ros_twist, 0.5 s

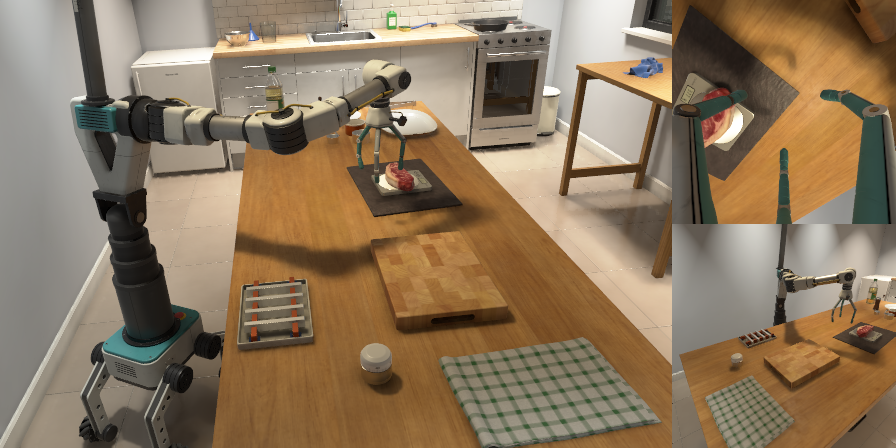R 353 -729 144, -1 0 -100, -67 74 1, 125, tips 0 -69 200, 59 34 200, -60 35 200. Base. Camera -1108 -1226 783, 81 36 -47, 39 -92 -4

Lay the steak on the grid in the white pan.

twist: {linear: {x: 0.254, y: 0.027, z: -0.022}, angular: {x: 0.00, y: -0.01, z: -0.35}}
gripper: {position: 0.125}
thumb: {thumb_x: 0.000, thumb_y: 0.000, thumb_z: 0.000}
index: {index_x: 0.000, index_y: 0.000, index_z: 0.000}
middle: {middle_x: 0.000, middle_y: 0.000, middle_z: 0.000}
cmd_vel: {linear: {x: 0.000, y: 0.000}, angular: {z: 0.000}}
